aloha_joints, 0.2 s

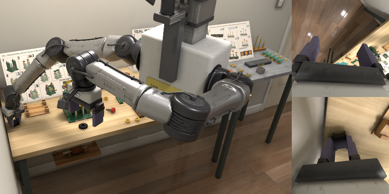R joints 41 76 -88 56 -81 43 70, 317 -757 27, -1 -14 -99, -100 1 1, 31. L joints 103 5 -84 93 103 -96 89, 440 -87 463, 0 0 -100, 0 -100 0, 94. Torso joints 628. Base. Camera 982 498 1043, -70 -47 -54, -59 80 7
[1.798, 0.085, -1.468, 1.618, 1.804, -1.679, 1.559, 1.00, 0.708, 1.328, -1.529, 0.974, -1.407, 0.758, 1.215, 0.33, 0.628, 0.000, 0.000, 0.000]

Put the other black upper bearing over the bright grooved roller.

[1.798, 0.084, -1.468, 1.617, 1.804, -1.678, 1.559, 1.00, 0.720, 1.376, -1.532, 1.048, -1.439, 0.766, 1.266, 0.21, 0.628, 0.000, 0.000, 0.000]
